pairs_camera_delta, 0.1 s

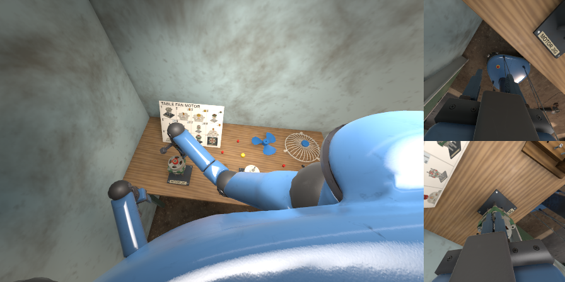R -158 76 863, 0 54 84, 71 60 -38, 8. L -342 305 764, 0 54 84, 93 -31 19, 52. Base. Camera 1757, 0 -54 -84

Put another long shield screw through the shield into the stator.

R: position x=+0 y=+2 z=+4 rotation rx=+0.0 ry=+0.0 rz=+0.0 grip=-8 | L: position x=+0 y=+0 z=+0 | base forward=+0 left=+0 turn_left=+0.0
